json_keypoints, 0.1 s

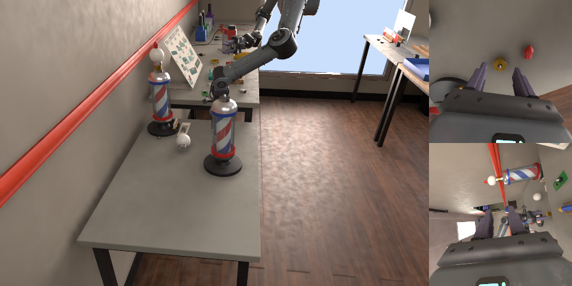R 362 62 330, 59 81 0, 0 0 -100, 34. L 352 494 56, 0 0 -100, -67 -74 0, 56. Base. Camera 251 1806 822, 8 -84 -54, -100 -10 0
{"right": {"points": [291.0, -35.5, 329.1, 361.6, 61.4, 356.6, 361.6, 61.6, 302.4]}, "left": {"points": [352.0, 494.0, 176.2, 326.3, 465.9, 56.2, 377.5, 522.0, 56.2]}, "base": [0.0, 0.0, 0.000]}

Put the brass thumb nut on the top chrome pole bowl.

{"right": {"points": [291.3, -35.6, 328.9, 361.9, 61.4, 356.4, 362.0, 61.5, 302.2]}, "left": {"points": [352.1, 493.9, 174.9, 326.6, 465.8, 54.9, 377.7, 522.0, 55.0]}, "base": [0.0, 0.1, 0.000]}
